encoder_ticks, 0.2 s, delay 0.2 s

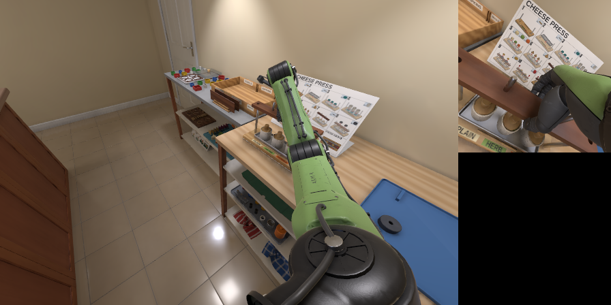R joints 53 51 67 -106 51, 495 -647 1057, 0 0 -100, 2 -100 0, 44, tips 15 17 124, 24 76 125, 6 76 126, -11 43 56. Torso joints 668. Base. Head -38 41. Camera 117 -52 1431, 59 -46 -66, -61 -79 0
2653,2628,2807,843,2627,44,15,17,124,24,76,125,6,76,126,-11,43,56,668,0,0,2048,1617,2518

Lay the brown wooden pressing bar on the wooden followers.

2635,2626,2800,855,2658,29,18,52,113,23,58,121,5,59,120,-11,43,56,668,0,0,2048,1619,2518
